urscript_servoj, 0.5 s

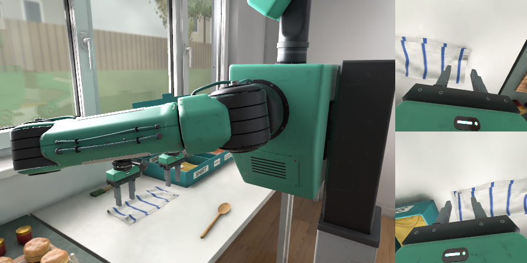R joints 79 29 -101 104 77 -77 78, 524 -78 76, 0 0 -100, 1 100 0, 49. L joints 80 35 -100 100 79 -75 66, 562 140 77, -1 -1 -100, 2 100 -1, 49. Torso joints 686. Base. Camera -145 709 543, 55 -80 -24, -82 -57 0
servoj([1.3841, 0.5008, -1.7629, 1.8090, 1.3404, -1.3389, 1.3642]) # right
rq_move(142) # right
servoj([1.3935, 0.6105, -1.7516, 1.7459, 1.3784, -1.3172, 1.1525]) # left
rq_move(142) # left
set_torso([0.686])
set_base([0.000, 0.000, 0.0000])

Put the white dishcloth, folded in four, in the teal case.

servoj([1.3714, 0.4164, -1.7596, 1.7858, 1.3221, -1.3588, 1.4203]) # right
rq_move(135) # right
servoj([1.4039, 0.5191, -1.7397, 1.5559, 1.4246, -1.3110, 1.0579]) # left
rq_move(133) # left
set_base([0.000, 0.000, 0.0001])
